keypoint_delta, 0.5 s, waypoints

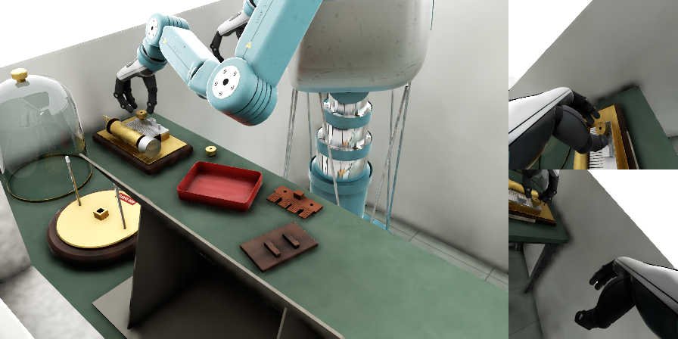R -66 522 1275, 0 100 0, -98 0 22, 55, tips 15 12 124, 21 82 126, 4 82 125. L -272 534 1028, 1 100 0, 94 -1 -33, 31, tips 15 -23 125, 24 -70 125, 6 -70 125. Base. Camera 617, -1 57 82, 100 1 0

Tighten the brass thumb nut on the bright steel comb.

R500500500504500498495500500t500499500i500501500m500500500 L500503501492501552505500445t499501500i500501500m500500500 B500500500
